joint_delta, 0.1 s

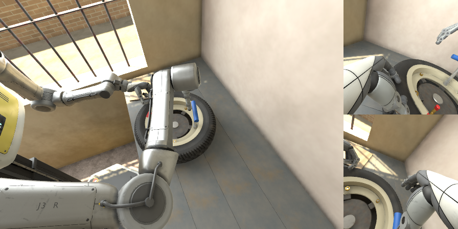R joints 54 30 -57 93 54 -59 10, 687 -3 225, 2 0 -100, 57 82 1, 104, tips 8 -14 131, 25 117 133, 6 117 133, -11 117 129. L joints -7 18 -19 111 23 -36 57, 548 166 107, 27 -76 -58, -94 -34 0, 18, tips 16 -26 122, 18 -75 123, 7 -47 80, -11 -44 71. Torso joints 886. Base. Camera 481 -449 768, 15 58 -80, 91 -40 -12

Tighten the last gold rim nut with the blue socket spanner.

R503559510513643510328500t500500500i500499500m500500500r500500501 L500498498493498506495504t499504502m500500499r500500499 B500500500
